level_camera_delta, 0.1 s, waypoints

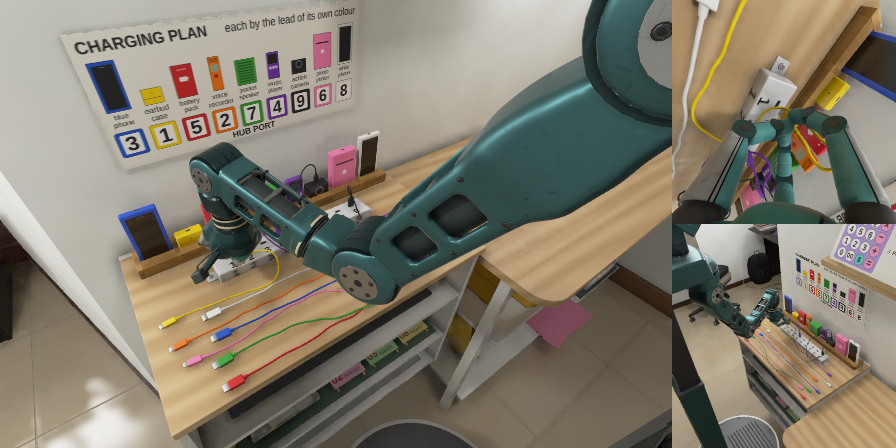R -213 521 504, -34 81 47, -47 -58 66, 6, tips 0 5 145, 12 7 152, -13 8 152. Base. Camera 592, 1 67 74, 100 -1 0

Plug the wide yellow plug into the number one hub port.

R499502502498500501508t500505497i475486483m525485483 B500500500
